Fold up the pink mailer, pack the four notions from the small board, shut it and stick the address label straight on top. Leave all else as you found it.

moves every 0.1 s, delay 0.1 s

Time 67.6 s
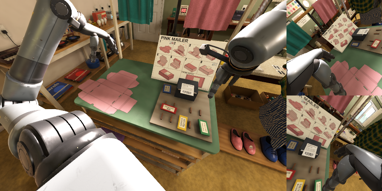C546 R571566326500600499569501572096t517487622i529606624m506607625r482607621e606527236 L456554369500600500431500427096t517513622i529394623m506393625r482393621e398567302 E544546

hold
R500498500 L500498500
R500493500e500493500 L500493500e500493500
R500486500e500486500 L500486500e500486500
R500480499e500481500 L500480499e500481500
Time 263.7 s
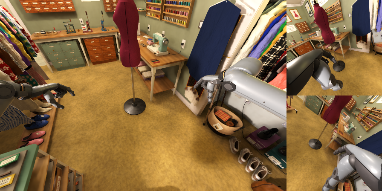C543 R583595360501600499482501598071t517487622i529605624m506544575r487540567e626558254 L403592345536593507483513402040t517493624i527415625m506456575r487460567e379584234 E494543

B532500500
B518500500
B506500502
B500500505
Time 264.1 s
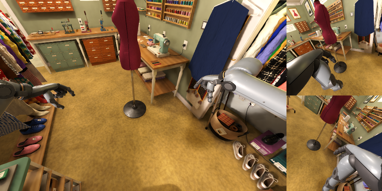C543 R583595359501600499482501598071t517487622i529605624m506544575r487540567e626558253 L403593344536593506483513402040t517493624i527415625m506456575r487460567e379584233 E494543

B501500511
B503500518
B504500525
R498501503 L498501502 B505500530
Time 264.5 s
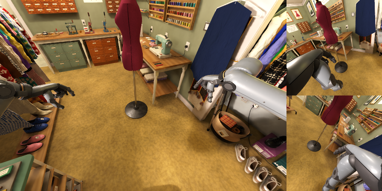C543 R583595360501600500482500598071t517487622i529605624m506544575r487540567e625558255 L403592345536593507483514402040t517493624i527415625m506456575r487460567e378584236 E494543

B507500535
B508500540
L500500499 B509501546
B509501551
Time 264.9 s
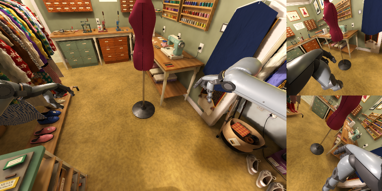C543 R583595360501600500482500598071t517487622i529605624m506544575r487540567e625558255 L402592345536593507483514402040t517493624i527415625m506456575r487460567e379584235 E494543

R499500501500499500500 B510501555
B511501558
L499500499 B513501562
R499500500 B513501567
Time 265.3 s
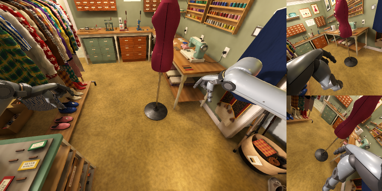C543 R582595360501600500481500598071t517487622i529605624m506544575r487540567e625558255 L402592345536593507483513402040t517493624i527415625m506456575r487460567e379584235 E494543

L499501500500499500500 B514501571
B514501574
B515501576
B515501579
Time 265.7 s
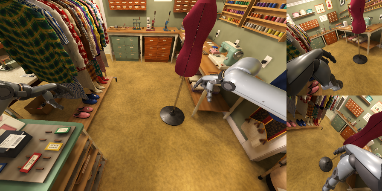C543 R582595360501600500481500598071t517487622i529605624m506544575r487540567e625558255 L402592344536593507484513402040t517493624i527415625m506456575r487460567e379584234 E494543

B515502581
B516502584
B516502584
B516502584
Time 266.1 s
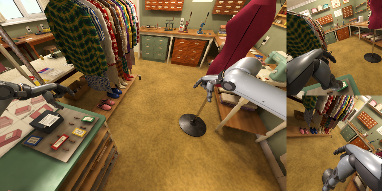C543 R582595360501600500481500598071t517487622i529605624m506544575r487540567e625558255 L402592344536593507484513402040t517493624i527415625m506456575r487460567e379584234 E494543

B516502585
B517502584
B517502584
B516502584
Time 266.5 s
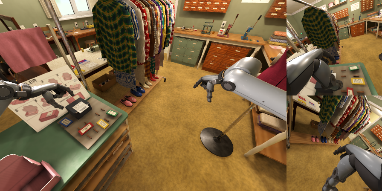C543 R582595360501600500481500598071t517487622i529605624m506544575r487540567e625558255 L402592344536593507484514402040t517493624i527415625m506456575r487460567e379584234 E494543

B515502583
B515502581
B515502579
B515502577
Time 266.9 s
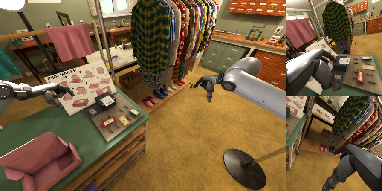C543 R582595360501600500481501598071t517487622i529605624m506544575r487540567e625558255 L402592344536593507484513402040t517493624i527415625m506456575r487460567e379584234 E494543

B514502574
B514502571
B513502568
B512502563
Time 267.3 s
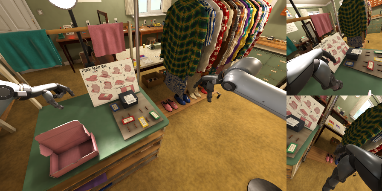C543 R582595360501600500481501598071t517487622i529605624m506544575r487540567e625558255 L402592344536593507484513402040t517493624i527415625m506456575r487460567e379584234 E494543

B511502559
L501499500 B510501555
B509501552
B509501547
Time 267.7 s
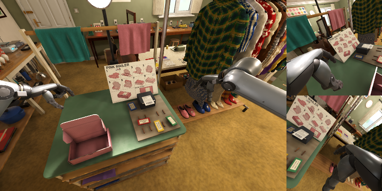C543 R582595360501600500481501598071t517487622i529605624m506544575r487540567e625558255 L402592345536593507484514402040t517493624i527415625m506456575r487460567e379584234 E494543

R501500499 B508501543
B506501537
B505501531
L501499499 B505501526
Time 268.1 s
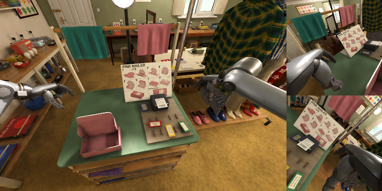C543 R583595360501600500481501598071t517487622i529605624m506544575r487540567e626558254 L402592345536593507484513402040t517493624i527415625m506456575r487460567e379584234 E494543

B504501521
R501500500 L501500501 B502501514
R501500499500501500500 L502500501500501500500 B501501509
hold
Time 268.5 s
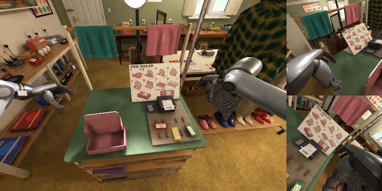C543 R583595360501600500481501598071t517487622i529605624m506544575r487540567e626558254 L403592345536593507484513402040t517493624i527415625m506456575r487460567e379584234 E494543

hold
hold
hold
B500500500
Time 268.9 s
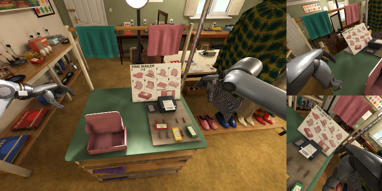C543 R583595360501600500482500598071t517487622i529605624m506544575r487540567e625558254 L403592345536593507483514402040t517493624i527415625m506456575r487460567e379584235 E494543

hold
hold
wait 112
R496502499t500503502i500498501
R477513493502504497500t500509502i499490501
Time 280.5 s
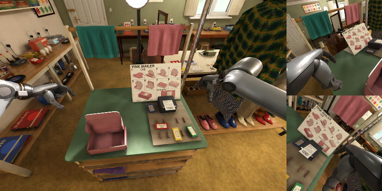C543 R583595360501600500482500598071t517487622i529605624m506544575r487540567e625558254 L403592345536593507483514402040t517493624i527415625m506456575r487460567e379584235 E494543

R456525487504507493500t500514501i498485501
R446531483505508492500t500507500i499489500
R444531483505509492500t500505500i500496500
R444531484505509493500t500503500i500497500
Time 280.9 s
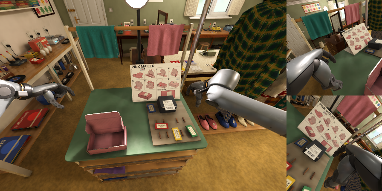C543 R568604355509600503491497600051t517500624i528591625m506544575r487540567e624563259 L403592345536593507483514402040t517493624i527415625m506456575r487460567e379584235 E494543

R444531485506508493500t500510501i499491501m500500498r500500498
R445531484505508492500t500504500i500498500m500499500r500500499
R446530484505508492500t500500499i500502499m500500501
R456524486504507494500t500497499m500500501r500500501
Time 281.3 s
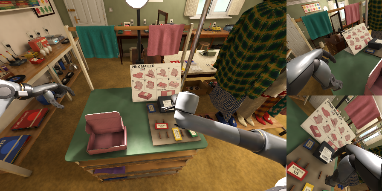C543 R544617348521597509503490599042t517506624i527585626m506544574r487540566e611583274 L403592345536593507483513402040t517493624i527415625m506456575r487460567e379584235 E494543

R469517490502504496500
R485509495501502498500t500499500
R496504498
hold
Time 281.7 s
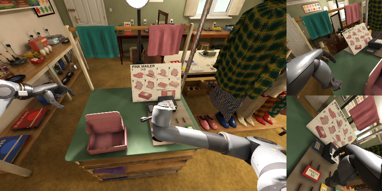C543 R530625344529595511509485598047t517503623i528590624m506544575r487540567e598593282 L403592345536593507483513402040t517493624i527415625m506456575r487460567e379584235 E494543

hold
R501522500
R502544500
R502552500500501500500e499510490
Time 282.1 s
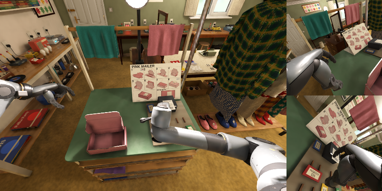C543 R530629344529595511509485598047t517503623i528590624m506544575r487540567e598594281 L403592345536593507483514402040t517493624i527415625m506456575r487460567e379584235 E494543

R502548499e497508493
R501539499
R500528500
R500516500
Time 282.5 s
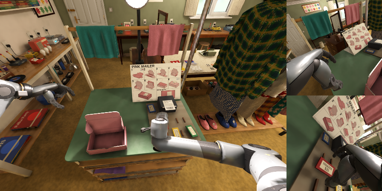C543 R531649344529595511511485598047t517503623i528590624m506544575r487540567e597599277 L403592345536593507483514402040t517493624i527415625m506456575r487460567e379584235 E494543

R500509499
hold
hold
hold
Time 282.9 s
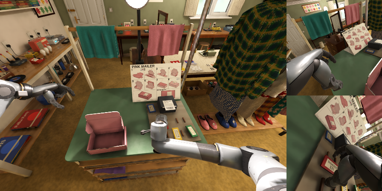C543 R530653344529595511510485598047t516503623i528590624m506544575r487540567e596600277 L403592345536593507483514402040t517493624i527415625m506456575r487460567e379584235 E494543

R502503500t502501498i500497496
R502504500t502504493i500494493
R502504500i500495493
R502504501t501506493i500496493
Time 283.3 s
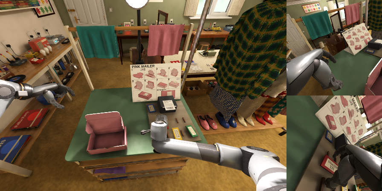C543 R530654344529595511510486598045t516504621i527586621m506544575r487540567e596600276 L403592345536593507483514402040t517493624i527415625m506456575r487460567e379584235 E494543

R501503502t500505493i500496493
R501502501t500506493i500495493
R501502500t500505494i500495495
R501502500t500505496i500495497
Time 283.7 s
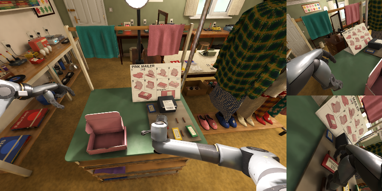C543 R531655344529595511510485598034t517511611i527580611m506544575r487540567e596600276 L403592345536593507483514402040t517493624i527415625m506456575r487460567e379584235 E494543

R501503500t500505498i500495499
R501503500t500505499i500495500
R501502500t500505500i500495500
Rt500504500i500495500
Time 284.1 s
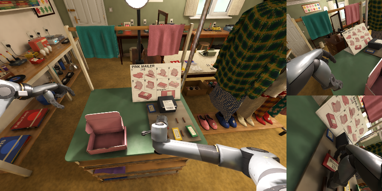C543 R531656344529595511510485598025t517517608i526574609m506544575r487540567e596600276 L403592345536593507483514402040t517493624i527415625m506456575r487460567e379584235 E494543

Rt500503500i500495500
R500500500t500499500i500499500
Rt501503499i500496498m500500498r500500498
Rt501507498i500493497m500500497r500500497
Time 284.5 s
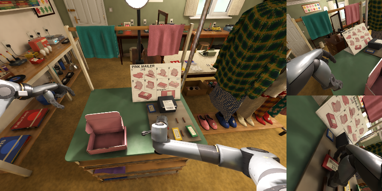C543 R531657344529595511510485598021t517520608i526570609m506544575r487540567e596600276 L403592345536593507483514402040t517493624i527415625m506456575r487460567e379584235 E494543

Rt501509498i500493497m500500497
Rt501510497i499491497m500500497r500500497
Ri499490497m500500497r500500497
Rm500500497
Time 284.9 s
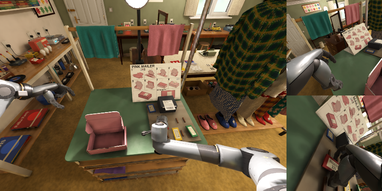C543 R531657344529595511510485598020t517520608i526570609m506544572r487540564e596600276 L403592345536593507483514402040t517493624i527415625m506456575r487460567e379584235 E494543

R500499500m500500497r500500497
R500495500
R500487500m500500497r500500497
R500475500e505492505
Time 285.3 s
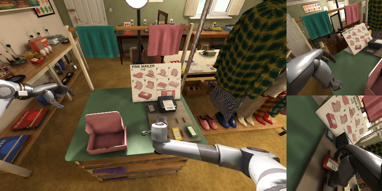C543 R531656344529595511510485598020t517520608i526570609m506544568r487540560e596600276 L403592345536593507483514402040t517493624i527415625m506456575r487460567e379584235 E494543

R500465499500499500500
R496463496499496500500m500500497r500501499
R490467492499491499500
R480479486499482498500
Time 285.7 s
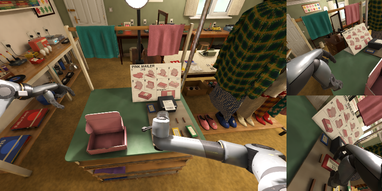C543 R531643343528595512508486599020t517520608i526570609m506544565r487540558e599597277 L403592345536593507483514402040t517493624i527415625m506456575r487460567e379584235 E494543

R473492481499475498500m500501499r500501499e508489503
R470498478499471498500
R470499478499471498500
R470499477499471498500
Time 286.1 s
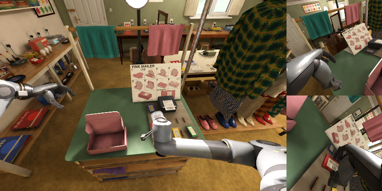C543 R520637336526595520474487596020t517520608i526570609m506545563r487542557e602592279 L403592345536593507483514402040t517493624i527415625m506456575r487460567e379584235 E494543

R470499477499471498500
R470499478499470499500e503489507
R470499478499470499500e502488509
R469499478498471498500e497490512
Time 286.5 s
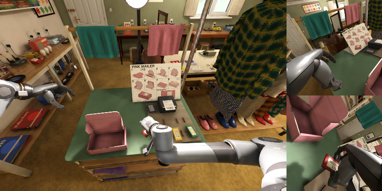C543 R507636327519594529435490576020t517520608i526570609m506545563r487542557e603589280 L403592345536593507483514402040t517493624i527415625m506456575r487460567e379584235 E494543

R466500479498472498500e491493516
R458501481499475499500e480501521
R451503483499480499500e469508524
R444504485498484499500e457513525
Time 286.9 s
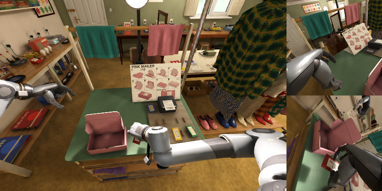C543 R491636319509594533410493544020t517520608i526570609m506545563r487542557e599587287 L403592345536593507483514402040t517493624i527415625m506456575r487460567e379584235 E494543

R440505486499486500500e450513524
R438505486499487500500e446510522
R439505488499488500500e446506518
R449505496499491500500
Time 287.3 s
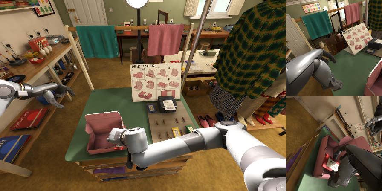C543 R466638312503594533403495523020t517520608i526570609m506545563r487542557e578592298 L403592345536593507483513402040t517493624i527415625m506456575r487460567e379584235 E494543

R460504505500494500500
R470504514500496501500
R478505520
R482505522
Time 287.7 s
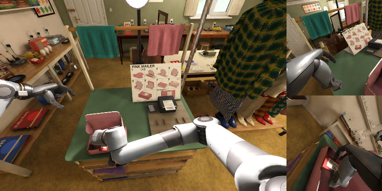C543 R447641314501594533401496513020t517520608i526570609m506545563r487542557e561592303 L403592345536593507483514402040t517493624i527415625m506456575r487460567e379584235 E494543

R483506521
R489517514
R497528507
R501532502
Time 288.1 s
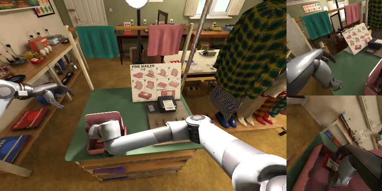C543 R440645322500595532401496512020t517520608i526570609m506545563r487542557e554592303 L403592345536593507483514402040t517493624i527415625m506456575r487460567e379584235 E494543

R501529502
R500522501
R500516500e498504497
hold
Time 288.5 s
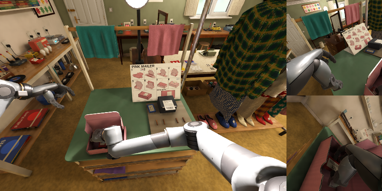C543 R440657323500595533401495512020t517520608i526570609m506545563r487542557e552597299 L403592345536593507483514402040t517493624i527415625m506456575r487460567e379584235 E494543

R500502500
hold
hold
Rt501507498i499492497r500501500
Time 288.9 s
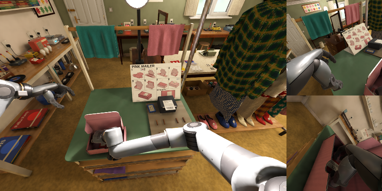C543 R440659323500595533401495512020t517521608i526570609m506545563r487542557e552597299 L403592345536593507483514402040t517493624i527415625m506456575r487460567e379584235 E494543

Rt501502499i500497499
Rt500499500i500501500r500499500
Rt500498500r500499500
Rt500497500i500502500
Rt500497500i500503500
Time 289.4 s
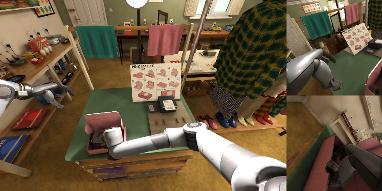C543 R440659323500595533401495512022t517519608i526571609m506545563r487542557e552597299 L403592345536593507483514402040t517493624i527415625m506456575r487460567e379584235 E494543

Rt500495501i501507500m500500502r500500502
Rt500494503i501509503m500499506r500499505
Rm500500506r500499505
Ri500503502m500500506r500499506
